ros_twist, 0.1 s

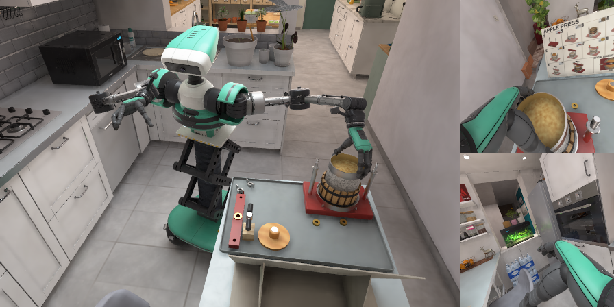R 468 17 315, 59 68 -44, 81 -49 32, 96, tips 15 -12 123, 21 106 124, 4 106 125, -13 107 122, -28 104 102. L 197 742 196, 23 -18 -96, -64 -77 -1, 96, tips 15 19 120, 21 -112 121, 4 -111 124, -12 -106 122, -28 -104 102. Base. Camera 1086 733 826, -71 -37 -59, -46 89 0

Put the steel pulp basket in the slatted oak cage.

right_twist: {linear: {x: 0.000, y: 0.000, z: 0.000}, angular: {x: 0.00, y: 0.00, z: 0.00}}
right_gripper: {position: 0.096}
right_thumb: {thumb_x: 0.000, thumb_y: 0.000, thumb_z: 0.000}
right_index: {index_x: 0.000, index_y: 0.000, index_z: 0.000}
right_middle: {middle_x: 0.000, middle_y: 0.000, middle_z: 0.000}
right_ring: {ring_x: 0.000, ring_y: 0.000, ring_z: 0.000}
right_little: {little_x: 0.000, little_y: 0.000, little_z: 0.000}
left_twist: {linear: {x: 0.000, y: -0.011, z: -0.092}, angular: {x: 0.00, y: 0.00, z: 0.00}}
left_gripper: {position: 0.096}
left_thumb: {thumb_x: 0.000, thumb_y: 0.000, thumb_z: 0.000}
left_index: {index_x: 0.000, index_y: 0.000, index_z: 0.000}
left_middle: {middle_x: 0.000, middle_y: 0.000, middle_z: 0.000}
left_ring: {ring_x: 0.000, ring_y: 0.000, ring_z: 0.000}
left_little: {little_x: 0.000, little_y: 0.000, little_z: 0.000}
cmd_vel: {linear: {x: 0.000, y: 0.000}, angular: {z: 0.00}}
